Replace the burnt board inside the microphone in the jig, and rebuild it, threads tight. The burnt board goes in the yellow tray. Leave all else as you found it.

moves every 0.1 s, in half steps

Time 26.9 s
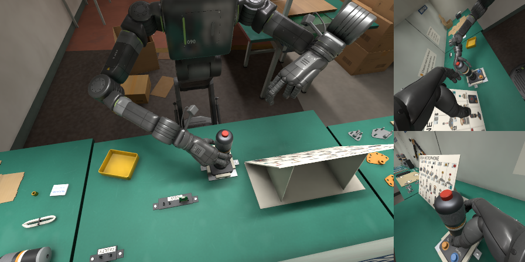C554 R519650339558571539555500417063t515507624i524585626m506586625r491540566l478539559e415617385 L565603361500600500591500542076t515498624i523408625m506408625r490460566l478461559e616605419

R499498511501552497500e465508522
R499498511502552499500e483532525
R499498509500556500500
R498496507498560501500
R500496506500560500500
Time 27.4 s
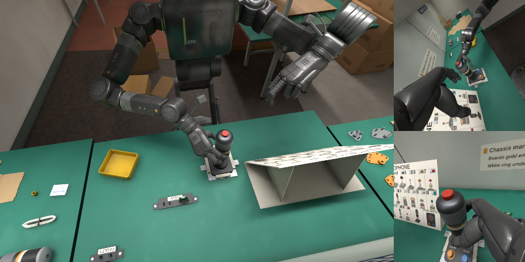C554 R520650340570571507510500400063t515507624i524585626m506586625r491540566l478539559e410625391 L565603361500600500591500542076t515498624i523408625m506408625r490460566l478461559e616605419

R500498506500568500500
R502500508500586500500
R503500510500598500500e618570512
R506496511498596501500e632550506
R506496511498586501500t500506500i500496500m500495500e632530504
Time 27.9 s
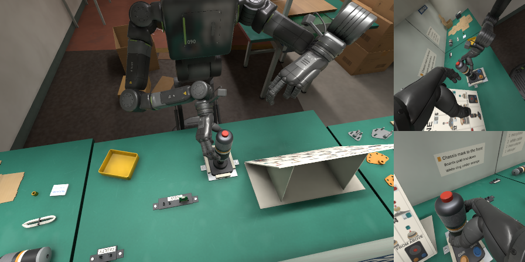C554 R520649340557570457439500420063t515508624i524585626m506586625r491540566l478539559e432641395 L565603361500600500591500542076t515498624i523408625m506408625r490460566l478461559e616605419

R507500508501572502500e619518504
R504502505501556502500t500506500i500496500m500495500e594506503
R502500506501538502500t500505500i500495500m500495500
Rt500499500i500495500m500495500
R496498501500498500500i500499500m501500500
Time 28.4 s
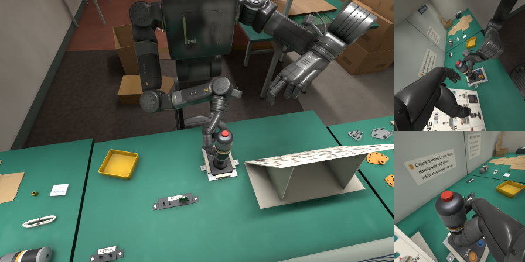C554 R520650340538570440416500446052t515512624i524579626m506580625r491540566l478539559e452643397 L565603361500600500591500542076t515498624i523408625m506408625r490460566l478461559e616604419

R496498499500480500500t501510499i499496499m500496499l501500499
R495498497500462500500t502523497i499492499m500492498r500500497l501501498
R492498496500444500500t502531494i499487498m500487497l501500497e410490493
R492498494500428500500i499487498m500487497
R491500492500414500500t501530493i499485497m500485496r500500497l500500498
